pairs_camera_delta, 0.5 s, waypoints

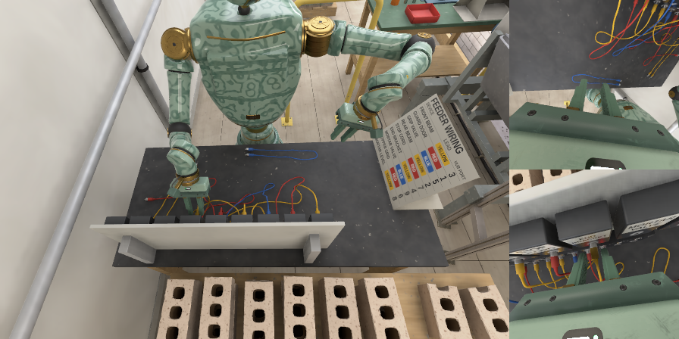R -194 140 820, 6 87 48, -100 3 7, 26. L 274 -107 803, -27 47 84, -96 -18 -20, 26. Base. Camera 969, -7 -51 -86

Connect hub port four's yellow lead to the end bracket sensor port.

R: position x=+22 y=-64 z=-1 rotation rx=-8.6 ry=+0.1 rz=+0.5 grip=+2 | L: position x=+0 y=+0 z=+0 | base forward=+0 left=+0 turn_left=+0.0
